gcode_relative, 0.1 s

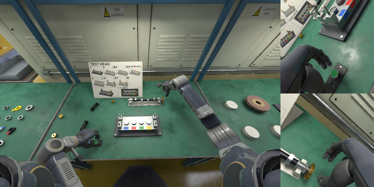R 624 -201 124, 0 0 -100, 100 2 0, 40, tips 15 19 124, 24 74 126, 6 74 125, -10 40 66, -21 39 60. L 305 275 53, -1 0 -100, -87 50 1, 36, tips 15 -21 124, 23 -72 125, 7 -72 125, -10 -40 66, -21 -39 60. Base. Camera 111 -2 710, 66 -1 -75, -2 -100 0

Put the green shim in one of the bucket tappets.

T2 G91 G1 X1.8 Y-1.2 Z-5.3 A0.0 B0.0 C0.0 S36.4
